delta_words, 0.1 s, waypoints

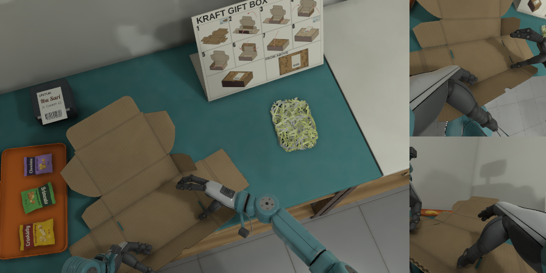R -38 1286 324, -78 62 -11, -53 -56 64, 96, tips 15 -12 123, 21 106 124, 4 106 125. L -147 1272 152, 85 49 -18, 26 -70 -66, 96, tips 15 12 123, 21 -106 124, 4 -106 126. Base. Camera 1338, 0 93 38, 100 0 0

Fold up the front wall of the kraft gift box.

R right 9 down 3 near 20 tipaway 0t500500500i500501500m500500500 L right 3 down 1 near 9 tipaway 0t500500500i500500501m500500500 B500500500
